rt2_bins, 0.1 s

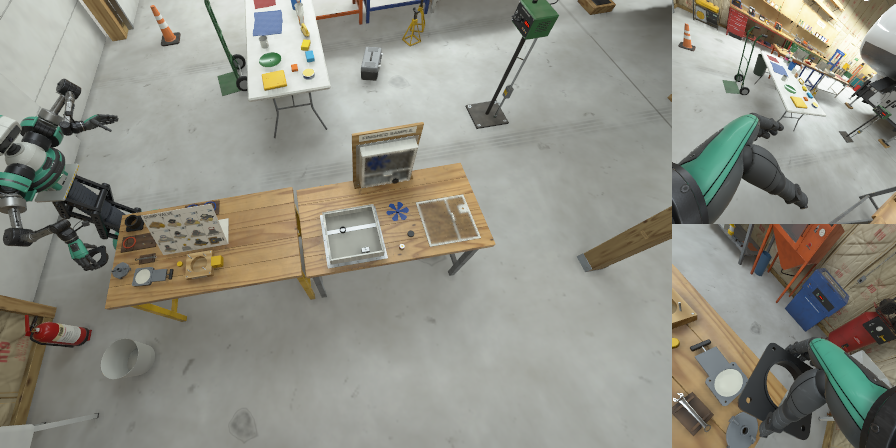R 495 -582 330, 0 1 -100, 38 -92 -1, 96, tips 15 -16 122, 21 109 123, 4 109 124, -12 109 120, -28 102 103. L 457 219 484, 89 0 -45, 5 -99 10, 96, tips 15 12 123, 21 -106 124, 4 -106 125, -13 -107 122, -28 -104 102. Base. Camera 1841 -1193 1757, -4 45 -89, 100 -4 -7

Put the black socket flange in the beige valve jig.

0 128 128 128 128 128 128 2 128 128 128 128 128 128 128 128 128 128 128 128 128 128 128 128 128 128 128 128 128 0 128 128 128 128 128 128 128 128 128 128 128 128 128 128 128 135 147 126
